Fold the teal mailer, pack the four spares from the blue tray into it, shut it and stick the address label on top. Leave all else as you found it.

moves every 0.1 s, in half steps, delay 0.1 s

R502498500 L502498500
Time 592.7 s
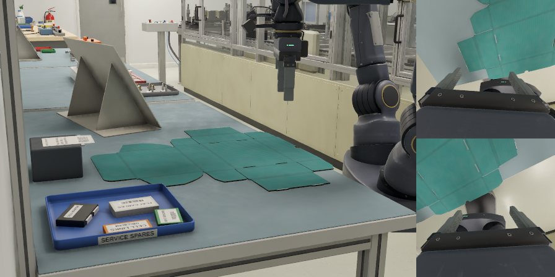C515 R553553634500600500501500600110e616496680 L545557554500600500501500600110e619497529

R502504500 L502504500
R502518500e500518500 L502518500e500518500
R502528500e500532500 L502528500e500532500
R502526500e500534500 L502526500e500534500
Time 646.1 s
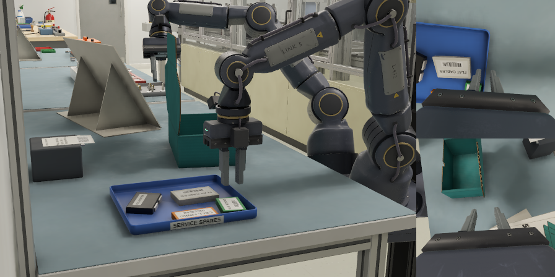C515 R469562648509583445401500483040e541520679 L513593515500600500593500537021e585506526

L480498491500450500500
L480498491500448500540
L480496491500446500540
L480496491500448500540
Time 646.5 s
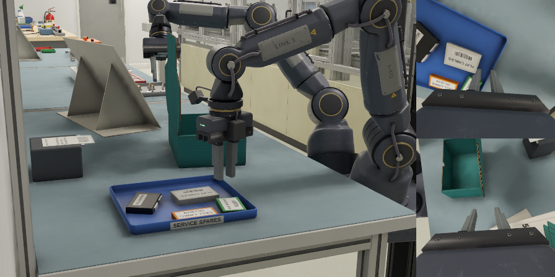C515 R468562648509583445401500483040e541520679 L508592513500600500572500569021e580507527

L480498491500448500540
L479496493500448500540
L480496491500448500537
L480496491499448502500
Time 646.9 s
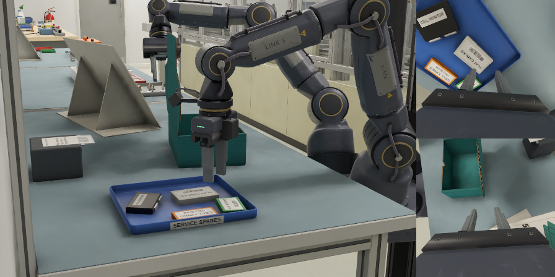C515 R468562648509583445401500484040e541520679 L503591512500600500539500592058e575509529

L480498491499448502500
L479496493500448500500
L479496493500448500500
L482496492500450500500
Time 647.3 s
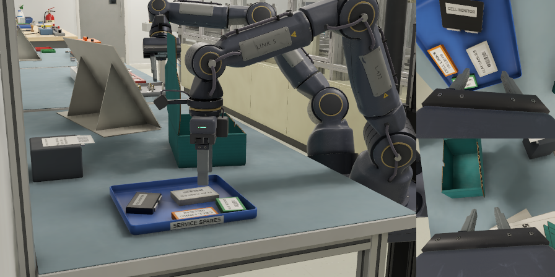C515 R468562648509583445401500484040e541520679 L498591510500600500500500600073e570511531

L485498493500450500500
L489498494500456500500
L494498498499472502500
L500498500500488500500
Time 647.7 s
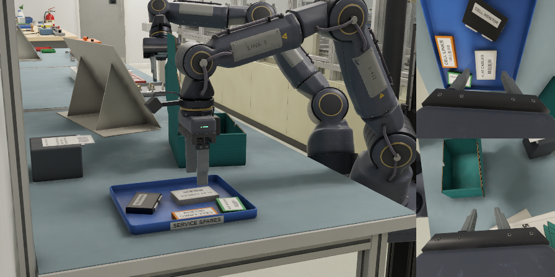C515 R468562648509583445401500484040e541520679 L495591508500600500465500594073e567512532

L502498501500496500500
hold
hold
L502522501500498500500
